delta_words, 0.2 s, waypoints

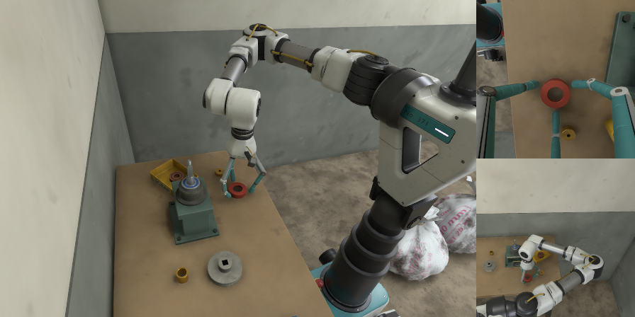R 36 627 620, 0 100 0, -98 0 18, 69, tips 0 -41 199, 35 20 199, -35 21 199. Camera 648, 4 63 77, 100 -6 0

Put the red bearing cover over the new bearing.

R down 6 tipaway 0 close 15t500510500i496498500m508495500
